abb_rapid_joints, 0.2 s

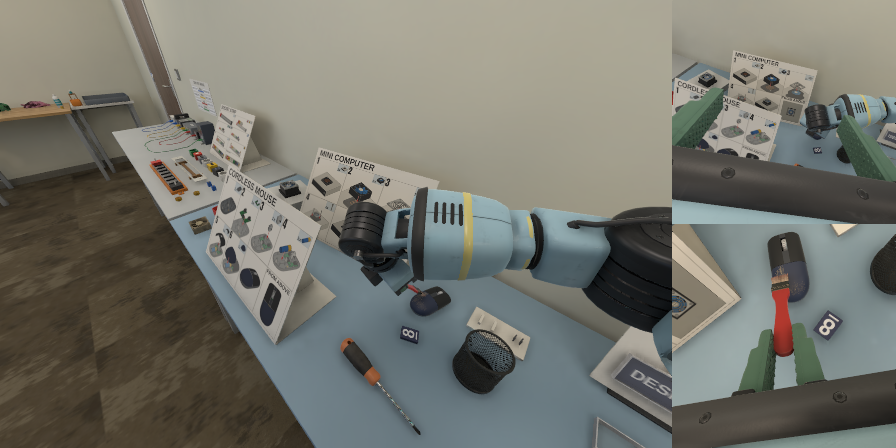R joints 118 10 -102 88 -109 99 133, 547 -79 138, 30 -41 -86, -82 -57 -1, 17. L joints 54 115 39 134 -65 55 41, 317 228 582, 87 -38 -32, -42 -90 -6, 110. Torso joints 426. Base. Camera 190 11 550, 79 10 -60, 13 -99 0
T_ROB_R: MoveAbsJ [118.2,10.2,-102.0,88.4,-108.6,99.1,133.0], vmax, fine, tool0;
T_ROB_R: g_MoveTo 17.4;
T_ROB_L: MoveAbsJ [54.2,114.9,38.6,134.2,-64.9,55.3,41.0], vmax, fine, tool0;
T_ROB_L: g_MoveTo 110.0;
Set_torso [426.4];
Set_base [0.0,0.0,0.0];

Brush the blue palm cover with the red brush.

T_ROB_R: MoveAbsJ [117.3,10.6,-102.8,85.7,-110.0,97.2,130.5], vmax, fine, tool0;
T_ROB_R: g_MoveTo 0.4;
T_ROB_L: MoveAbsJ [54.3,114.8,38.6,134.3,-64.9,55.5,40.9], vmax, fine, tool0;
